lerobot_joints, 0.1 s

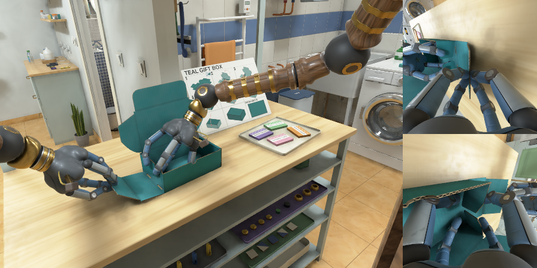R joints 43 37 -96 76 82 -51 -25, 604 51 905, -3 70 -71, 69 53 50, 70, tips 0 -44 179, 45 1 179, 1 45 179, -44 0 179. L joints 66 54 -113 77 107 -52 -45, 605 213 921, 2 -71 -71, -72 48 -50, 3, tips 0 10 178, 12 -1 177, 1 -12 177, -10 0 178. Torso joints 624. Base. Camera -68 329 1377, 75 -49 -44, -57 -82 -4
{"right_j1.pos": 43.3, "right_j2.pos": 37.5, "right_j3.pos": -96.1, "right_j4.pos": 76.1, "right_j5.pos": 81.8, "right_j6.pos": -51.3, "right_j7.pos": -25.1, "right_grip.pos": 36, "right_thumb_x.pos": 0.0, "right_thumb_y.pos": -44.2, "right_thumb_z.pos": 178.7, "right_index_x.pos": 45.1, "right_index_y.pos": 0.8, "right_index_z.pos": 178.8, "right_middle_x.pos": 0.8, "right_middle_y.pos": 45.0, "right_middle_z.pos": 178.8, "right_ring_x.pos": -44.0, "right_ring_y.pos": -0.1, "right_ring_z.pos": 179.0, "left_j1.pos": 65.8, "left_j2.pos": 53.9, "left_j3.pos": -113.0, "left_j4.pos": 77.4, "left_j5.pos": 107.4, "left_j6.pos": -52.0, "left_j7.pos": -45.3, "left_grip.pos": 1, "left_thumb_x.pos": 0.0, "left_thumb_y.pos": 10.3, "left_thumb_z.pos": 177.7, "left_index_x.pos": 12.3, "left_index_y.pos": -0.7, "left_index_z.pos": 177.3, "left_middle_x.pos": 0.9, "left_middle_y.pos": -11.8, "left_middle_z.pos": 177.5, "left_ring_x.pos": -10.2, "left_ring_y.pos": 0.3, "left_ring_z.pos": 178.3, "t1.pos": 624.3, "forward.pos": 0.0, "left.pos": 0.0, "turn_left.pos": 0.0}

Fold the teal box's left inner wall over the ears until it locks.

{"right_j1.pos": 43.4, "right_j2.pos": 36.6, "right_j3.pos": -95.2, "right_j4.pos": 74.2, "right_j5.pos": 83.8, "right_j6.pos": -51.5, "right_j7.pos": -28.5, "right_grip.pos": 35, "right_thumb_x.pos": 0.0, "right_thumb_y.pos": -44.5, "right_thumb_z.pos": 179.5, "right_index_x.pos": 44.4, "right_index_y.pos": 0.0, "right_index_z.pos": 178.6, "right_middle_x.pos": 0.2, "right_middle_y.pos": 44.1, "right_middle_z.pos": 179.3, "right_ring_x.pos": -44.6, "right_ring_y.pos": 0.1, "right_ring_z.pos": 179.3, "left_j1.pos": 65.6, "left_j2.pos": 56.2, "left_j3.pos": -114.6, "left_j4.pos": 80.7, "left_j5.pos": 105.4, "left_j6.pos": -49.8, "left_j7.pos": -40.3, "left_grip.pos": 0, "left_thumb_x.pos": 0.0, "left_thumb_y.pos": -9.8, "left_thumb_z.pos": 163.9, "left_index_x.pos": -15.6, "left_index_y.pos": 3.2, "left_index_z.pos": 158.1, "left_middle_x.pos": -4.0, "left_middle_y.pos": 16.3, "left_middle_z.pos": 157.5, "left_ring_x.pos": 21.8, "left_ring_y.pos": 0.2, "left_ring_z.pos": 154.4, "t1.pos": 623.5, "forward.pos": 0.0, "left.pos": -0.1, "turn_left.pos": 0.0}
